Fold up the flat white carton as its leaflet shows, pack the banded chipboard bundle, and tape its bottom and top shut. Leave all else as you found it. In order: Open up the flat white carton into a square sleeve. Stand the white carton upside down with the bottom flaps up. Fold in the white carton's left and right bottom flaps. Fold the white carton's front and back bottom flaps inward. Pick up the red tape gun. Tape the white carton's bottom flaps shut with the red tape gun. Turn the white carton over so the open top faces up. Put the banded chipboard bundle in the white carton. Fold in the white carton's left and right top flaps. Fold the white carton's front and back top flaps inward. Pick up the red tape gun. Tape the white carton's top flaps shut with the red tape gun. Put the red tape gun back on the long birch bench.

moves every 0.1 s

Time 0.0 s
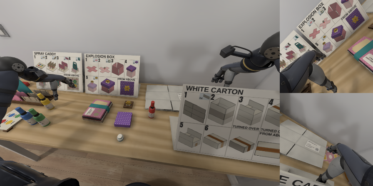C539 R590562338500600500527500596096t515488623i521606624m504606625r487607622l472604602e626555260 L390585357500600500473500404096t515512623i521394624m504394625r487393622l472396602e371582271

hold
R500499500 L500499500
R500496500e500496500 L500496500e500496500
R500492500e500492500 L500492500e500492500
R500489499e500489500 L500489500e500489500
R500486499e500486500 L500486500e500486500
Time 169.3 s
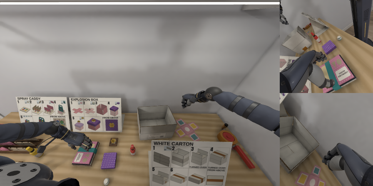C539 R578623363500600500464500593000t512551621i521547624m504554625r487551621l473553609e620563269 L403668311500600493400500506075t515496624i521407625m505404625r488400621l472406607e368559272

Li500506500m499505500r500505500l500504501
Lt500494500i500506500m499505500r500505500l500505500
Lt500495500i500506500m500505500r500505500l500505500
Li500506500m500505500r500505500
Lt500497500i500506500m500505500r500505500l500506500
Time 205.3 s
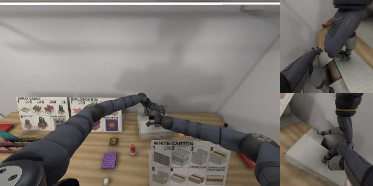C539 R531658348500600500491500600000t512551621i521547624m504553624r487550621l473553609e599586282 L528653370499600501401499488096t515536607i521371607m504372609r487369604l469375583e442591323

R500509502 L499453514
R500512504 L498463527
R500514504 L497477538499500500500
R501514504 L497496539
R501513503 L498512534
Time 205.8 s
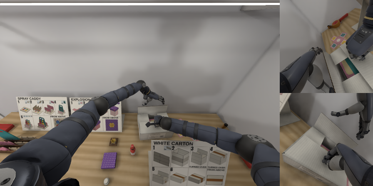C539 R531662349500600500491500600000t512551621i521547624m504553624r487550621l473553609e597588282 L527640384500600499401499488096t515536606i521371607m504370608r487369604l469375583e450583327

R501510502 L499523520
R501508501 L500528506
R501508501 L500526501
L499520501
R501509501 L500511502
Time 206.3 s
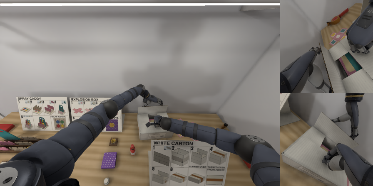C539 R531663350500600500491499600000t512551621i521546624m504553624r487550621l473553609e597589283 L526652388499600499401499488096t515536606i521371607m504370608r487369604l469375583e462586325

hold
Li501499500
hold
L500502502
hold
L500501500
L500501498
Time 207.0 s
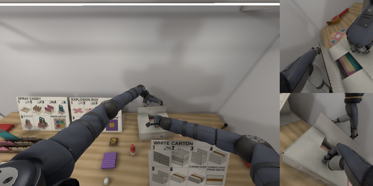C539 R531663350500600501491499600000t512551621i521546624m504553624r487550621l473553609e597589283 L526652388499600500401499488096t515536606i521370607m504370608r487369604l469375583e461586325

L501502492
L502503485i501501500e474505502
L502506478
L502511472
L503518470t504500501i503500501
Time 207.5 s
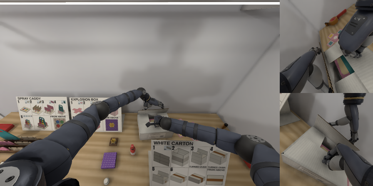C539 R531663350500600500491500600000t512551621i521546624m504552624r487550621l473553609e597589282 L527653381499600500401499488096t512536606i518370606m504370608r487369604l469375583e449589325

L503524472t505500501i504501502
L502527477t506500501i505501502
L502529483t506500500i506501502
L501526489i506502502
L501519494t505500500
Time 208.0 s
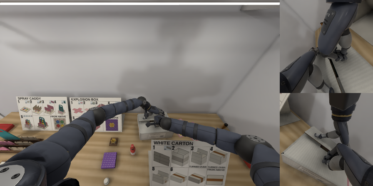C539 R531663350500600501491499600000t512551621i521546624m504552624r487550621l473553609e597589283 L528665369500600500401500488096t516537606i522369607m503369608r487369604l469375583e445596322

L500513498t503500500
Li501502501m502501501
Li500502500
L500505501t500499500i499501500
Lm502502502
R501504499 L500499503t499499500i498500500
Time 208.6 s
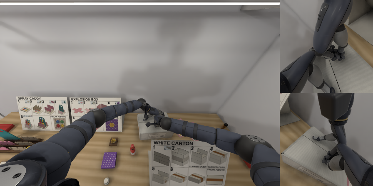C539 R531663350500600501491499600000t512551621i521546624m504552624r487550621l473553609e597589283 L528667368501600500401501488096t518537606i524371607m503368607r487369604l469375583e445597321

R502496496 L500488506t499499501i498500500m503502502
R503484493e510487499 L499473510i498500500
R505469488 L496459513t498500501i498500500m501502502
R506464488t506520488i499489494m501494497r500504501l499503501 L492458510500496501500i498500500m499500500e486476510
R506468491t504493501i501512502m500512501r499518503l496517503 L489469503500489500500i499500500
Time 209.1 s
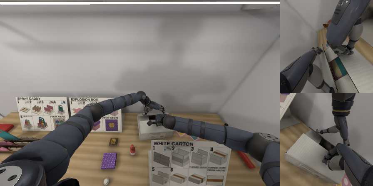C539 R532652345500600500492500600000t512552621i520548624m503554625r487551622l473554610e602582281 L526652371499600500401499486096t516536607i521371607m506371609r487369604l469375583e441589324

R506473495t503464505i501533503m499532501r499536502l497531501 L486481498500485500500m498499499
R507475497t501449504i502544502m499536500r500536499l501535497 L484487496500483500500i501500500
R508476499t503455502m501526499r501524498l502522496 L483489494500482500500
R509477499i500518498m501512499r501511498l502512496 L483490492499481500500
R510479498t502492499r501505499l501505498 L483491490499481500500
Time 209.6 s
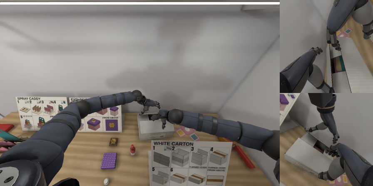C539 R536639344500600500491500600072t513504625i521591626m503591625r487591622l471592608e608575278 L519645369499600500409499458096t515536607i521371607m504370608r487369604l469375583e426584323

R512480499i500502499e510486495 L484491489500482500500
R519481499500502500500t500507500i500493500m500495500r500492500l501495502e513484492 L486493489500482500500t500493506i500508507m500509507r500508507l503507508
R531482500500506500500t500506500i500490500r500490500l500495502 L488494490499482500500t500488510i500512510m500512510r500512510l503510511e488498496
R542485501501509500500t500506500i500495500m500495500r500496500 L490495491499482500500t500488509i500512510m500512510r500512509l502510511
R550489502501510500500t500505500i500496500m500495500r500497500l500496500 L492495491500482501500t500491506i500511508m500511508r500511508
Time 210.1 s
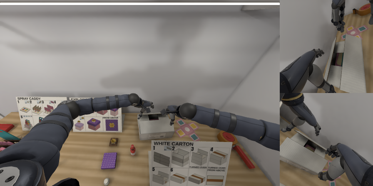C539 R550628344500600501499499600067t515505624i521586625m504589625r488586622l472590609e617568272 L511641364500600499431500428096t515526615i521381616m504380618r487380613l472384593e418583320

R553492502501511500500i500499500m500499500 L494496491500483501500t500495503i500506504m500506504r500504503l500505504
R554492502502511500500t501515500i500491500m500496500l500498500 L494497491500484500500t500497502i500504502m500504502r500504503l500504503
R553493502501511499500t500505500i500498500m500498500e518491475 L494497491500483500500t500497502
R552493502501511499500t501515498i500492499m500494499 L494497491500483500500t500500501i500503501m500502500
R553493502502511499500t500493500i500504500m500499500 L495497491500484500500t500492501i500508503m500505501
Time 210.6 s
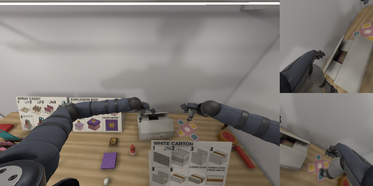C539 R579624345501600503520497598049t515517624i521580625m504583625r488585622l473587609e627564258 L507638359500600500458500409096t515520620i521388621m504387622r487387618l472390598e417586319

R554493502502511500500i500504500 L495497490500484500500t500502499i499500500m501500500
R553493502501512500500 L495497490499483500500t500500499i500497499m500499500e506501502
R553493501501512499500 L495497490499483501500e507502502
R550494498502512499500t500499500 L496497492500486501500e506504501
R545496493502514501500 L497499494500491500500e505502501
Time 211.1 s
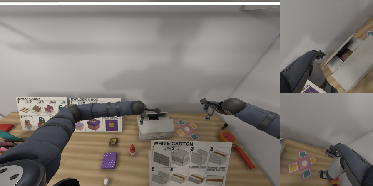C539 R608620345502600506541494591059t515510624i521584625m504583625r488585622l473586609e632563247 L504637354501600499487500401096t515518619i521388621m504388622r487387618l472390598e420588319

R540498487502516502500 L498499497500495500500e503501501
R536499483502517502500
R533500481503518502500e506496480 L500500499
R532501480503518503500
R533501480502518503500
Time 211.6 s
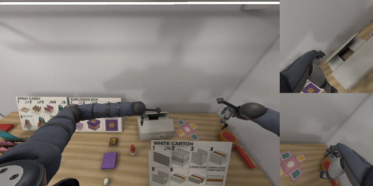C539 R628619337500599510568493573059t515510624i521584625m504583625r488585622l473586609e635561237 L504636353501600500492500400096t515518619i521388621m504388622r487387618l472390598e420588320

R533502480502518503500
R533501480502518502500
R533501480502518502500
R532501480502518503500
R532501479502518503500
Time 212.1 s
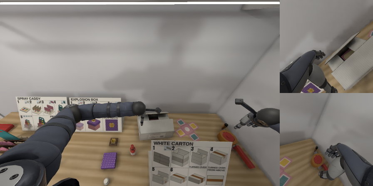C539 R644620327499599514587494549059t515510624i521584625m504583625r488585622l473586609e637562228 L504636353501600499491500400096t515518619i521388621m504388622r487387618l472390598e420588320

R532501479502518503500
R533501480502518503500
R532501480502518502500
R531503480502518502500
R529509481502516502500e501496494
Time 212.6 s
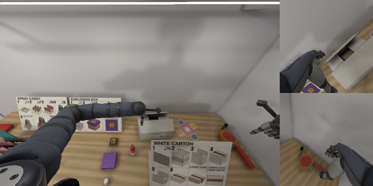C539 R664621315499598519599498513059t515510624i521584625m504583625r488585622l473586609e637562222 L504636353501600499491500400096t515518619i521388621m504388622r487387618l472390598e420588320

R528518480502512502500e500499494
R524528481501508501500
R518541481
R513542484
R509534488
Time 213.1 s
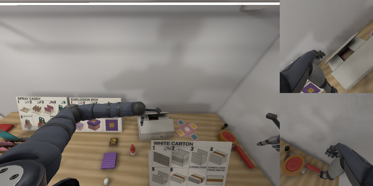C539 R675638305500598521600500500059t515510624i521584625m504583625r488585622l473586609e637564220 L504637353501600499491500400096t515518619i521388621m504388622r487387618l472390598e420589320

R505521493
hold
R500501500
hold
R500500500
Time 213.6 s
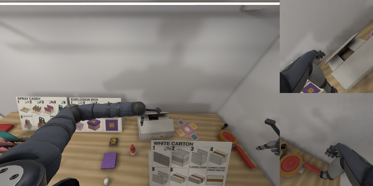C539 R677644304500598521600500500059t515510624i521584625m504583625r488585622l473586609e637565220 L504637353501600499491500400096t515518619i521388621m504388622r487387618l472390598e420589320

Li500501500
Lt500499501i500502501r500501500
Lt500496503i500504503m500502502r500502501l500501501
Lt500494504i500505503m500504503r500504502l500503502
Lm500505503r500505503l500504503
Ll500504503
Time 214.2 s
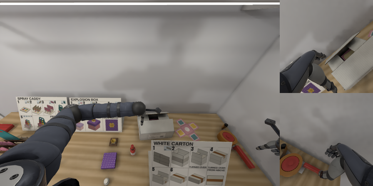C539 R677644303500598521600500500059t515510624i521584625m504583625r488585622l473586609e637565220 L504637353501600499491500400096t515513623i521396625m504392625r487391621l472393600e420589320

Ll500504503
Lm500501500r500501501l500502501
hold
R500505500
R499516500
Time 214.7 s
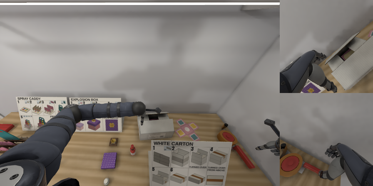C539 R677645304500598521600500500059t515510624i521584625m504583625r488585622l473586609e637566220 L504636353501600500491500400096t515512623i521397625m504394625r487393622l472398604e420589320

R499529500
R500541500
R499548501e496516521
R499550500
R499544500
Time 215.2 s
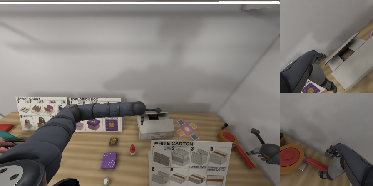C539 R676666304500598521600500500059t515510624i521584625m504583625r488585622l473586609e635573229 L504636353501600499491500400096t515512623i521397625m504394625r487393622l472398604e420588320

R499535499500501500500
R500526500
R500523500
R499521500
R500516500
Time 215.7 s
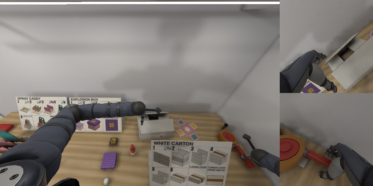C539 R676682304499598521600501500059t515510624i521584625m504583625r488585622l473586609e631583236 L504636353501600500491500400096t515512623i521397625m504394625r487393622l472398604e420588320

R500510500
hold
R500500499
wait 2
R500500500
hold
Rt500503500i500497500m500497500r500498500l500498500
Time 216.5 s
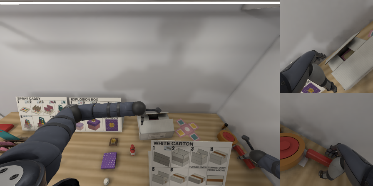C539 R676684304500598521600500499059t515510624i521584625m504583625r488585622l473586609e630585237 L504636353501600499491500400096t515512623i521397625m504394625r487393622l472398604e420588320

Rt500505500i500495500m500495500r500495500l500496500
Rt500505500i500495500m500495500l500496500
Rt500504500i500495500m500495500r500495500l500496500
Rt500504500i500495500m500495500r500495500l500496500
Rt500504500i500495500m500495500r500495500l500496500
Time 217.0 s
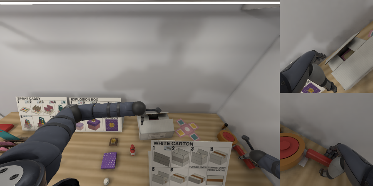C539 R676684304500598521600500499044t515516624i521576625m504575625r488577622l473580609e630585237 L504636353501600499491500400096t515512623i521397625m504394625r487393622l472398604e420588320

Rt500504500i500495500m500495500r500495500l500496500
Rt500504500i500495500m500495500r500494500l500496500
Rt500504500i500495500m500495500r500494500l500496500
Rt500504500i500495500m500495500r500494500l500496500
Rt500504500i500495500m500495500r500494500l500496500
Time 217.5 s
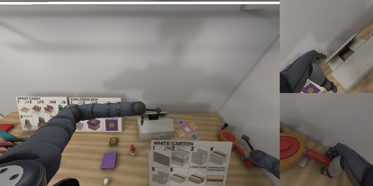C539 R676684304500598521600500499031t516522625i521568625m504568625r488568622l473573609e630585237 L504636353501600499491500400096t515512623i521397625m504394625r487393622l472398604e420588320

Rt499505500i500495500m500495500r500494500l500496500
Rt499505500i500495500m500495500r500494500l500496500
Rt500505500i500495500m500494500r500494499l500495500
Rt500505500i500495500m500494500r500494499l500495500
Rt500501500i500494500m500499500r500499500l500495500
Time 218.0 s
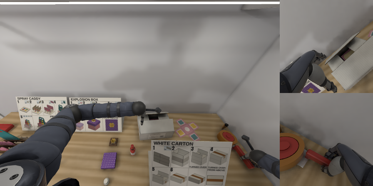C539 R676684304500598521600500499019t515527625i521561626m504561626r488560622l473566609e630585237 L504636353501600499491500400096t515512623i521397625m504394625r487393622l472398604e420588320

Rt500505499i500498499m500498499r500499500l500493500
Rt502520494i500492497m500495497r500498499l500492500
Rt504533487i499485494m501491496r500495498
Rt505538483i499481492m501489495r500494498
Rl500497499
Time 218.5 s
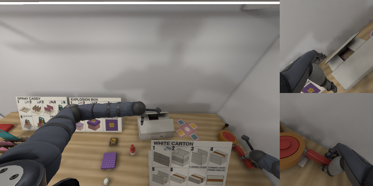C539 R676685304500598521600500500016t515529624i520560625m504560625r487560622l473559610e630585237 L504636353501600499491500400096t515512623i521397625m504394625r487393622l472398604e420588320

Rt504537483i499480492m500488495r501495498
Rr501495498
hold
R501499499
hold
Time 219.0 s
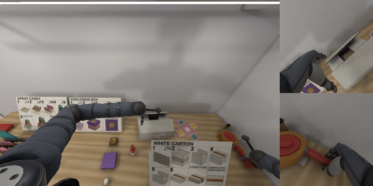C539 R676684304500598521600500500016t515530624i518561625m503560625r487559621l472557609e630585236 L504636353501600499491500400096t515512623i521397625m504394625r487393622l472398604e420588320

hold
hold
hold
R500494501 L500500500t500491501i500505500m500507500r500507500l500505503
R499488502 Li500509500m500512500r500512500
R500482504501500500500 L500501500t500492501
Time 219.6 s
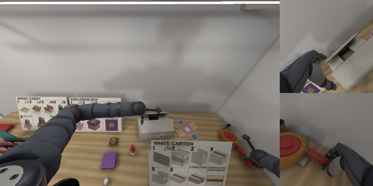C539 R677683304500598521600500500016t515529624i518560625m503560625r488559621l472557609e631583236 L504636353501600499491499400092t515507624i521401626m504398625r487397622l472401605e420588320

R499477505t503537483i502479491m502489495r500497499 L500501500t500496500i500499498r500504500l500502501
R499474507501500501500 L501501500i500496499m500501500r500502500
R499474508502500501500e505486496 Lt500492501i500501501m500502500
R500471511e505485499 Lt500499500i500503500m500501500
R500467514502500500500t501537483m500490497l500499500 L500501500
